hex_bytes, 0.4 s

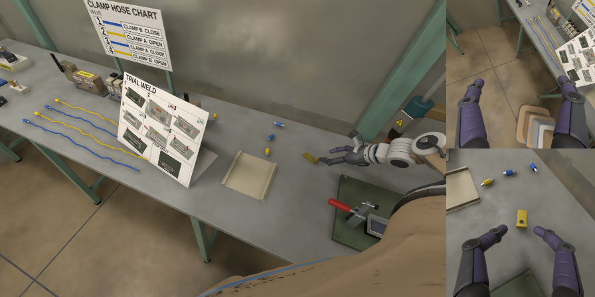R 393 624 491, -41 73 55, 80 0 60, 45, tips 0 -31 146, 0 31 147. L -539 205 -9, -32 73 60, 76 -17 63, 126, tips 0 75 146, 0 -74 147. Base. Head -28 50. Camera 1556, 0 77 64, 100 0 0

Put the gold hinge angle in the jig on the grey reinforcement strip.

7D07FE857800800800A318008008008008008008007FC801800800800000800800800800800800800800800800800
